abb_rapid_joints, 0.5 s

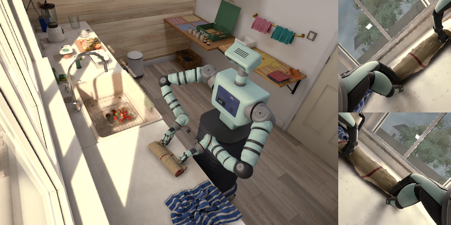R joints 66 48 -103 120 10 -87 146, 443 -89 931, 44 20 -88, 88 11 47, 12, tips 13 28 105, 17 51 107, 3 54 106. L joints 53 39 -89 120 21 -111 147, 425 77 931, 47 -8 -88, -88 -10 -46, 12, tips 13 -28 105, 18 -52 105, 3 -54 105. Torso joints 338. Base. Camera 966 700 2063, -41 -62 -67, -86 51 6
T_ROB_R: MoveAbsJ [66.4,47.6,-103.3,120.1,9.6,-86.5,145.7], vmax, fine, tool0;
T_ROB_R: g_MoveTo 11.9;
T_ROB_R: Set_thumb [12.6,27.8,105.3];
T_ROB_R: Set_index [17.3,50.6,107.1];
T_ROB_R: Set_middle [3.4,54.0,105.6];
T_ROB_L: MoveAbsJ [53.0,39.2,-89.0,120.4,21.3,-111.1,146.5], vmax, fine, tool0;
T_ROB_L: g_MoveTo 12.4;
T_ROB_L: Set_thumb [13.0,-27.9,104.5];
T_ROB_L: Set_index [18.1,-52.1,105.5];
T_ROB_L: Set_middle [3.4,-53.6,105.0];
Set_torso [337.8];
Set_base [0.0,0.0,0.0];

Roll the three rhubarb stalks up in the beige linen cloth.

T_ROB_R: MoveAbsJ [66.8,48.0,-103.0,120.7,10.7,-86.0,145.2], vmax, fine, tool0;
T_ROB_R: g_MoveTo 30.0;
T_ROB_R: Set_thumb [12.7,18.2,104.2];
T_ROB_R: Set_index [17.2,60.0,105.4];
T_ROB_R: Set_middle [3.7,60.8,105.2];
T_ROB_L: MoveAbsJ [53.0,39.5,-88.4,121.1,22.3,-111.0,146.2], vmax, fine, tool0;
T_ROB_L: g_MoveTo 30.6;
T_ROB_L: Set_thumb [12.9,-18.0,104.6];
T_ROB_L: Set_index [18.2,-61.7,105.5];
T_ROB_L: Set_middle [3.3,-61.0,104.8];
Set_base [0.0,-0.1,0.0];
